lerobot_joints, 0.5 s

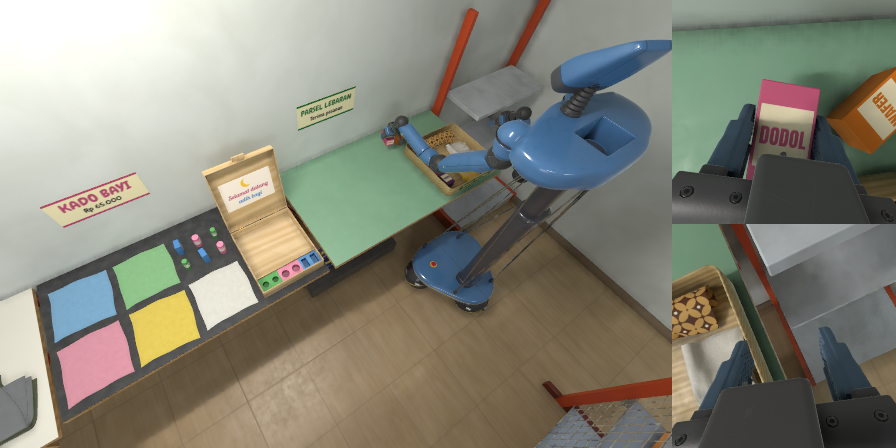R joints 24 -5 144 6 -101 -6, 434 -350 1050, 60 -16 -79, -26 -97 -1, 65. L joints 1 36 67 9 -74 -16, 751 197 946, 48 -13 -86, -26 -97 0, 54. Torso joints 710. Base. Camera -338 1358 2323, 43 -33 -84, -54 -84 5
{"right_j1.pos": 24.2, "right_j2.pos": -4.8, "right_j3.pos": 144.0, "right_j4.pos": 6.0, "right_j5.pos": -101.4, "right_j6.pos": -5.8, "right_grip.pos": 69, "left_j1.pos": 1.1, "left_j2.pos": 36.4, "left_j3.pos": 66.5, "left_j4.pos": 8.6, "left_j5.pos": -74.0, "left_j6.pos": -16.4, "left_grip.pos": 57, "t1.pos": 710.3, "forward.pos": 0.0, "left.pos": 0.0, "turn_left.pos": 0.0}

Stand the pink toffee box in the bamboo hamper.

{"right_j1.pos": 24.3, "right_j2.pos": -4.9, "right_j3.pos": 144.0, "right_j4.pos": 6.0, "right_j5.pos": -101.4, "right_j6.pos": -5.9, "right_grip.pos": 69, "left_j1.pos": -0.2, "left_j2.pos": 27.9, "left_j3.pos": 86.8, "left_j4.pos": 6.2, "left_j5.pos": -85.0, "left_j6.pos": -10.8, "left_grip.pos": 56, "t1.pos": 710.3, "forward.pos": 0.2, "left.pos": 0.0, "turn_left.pos": 0.0}
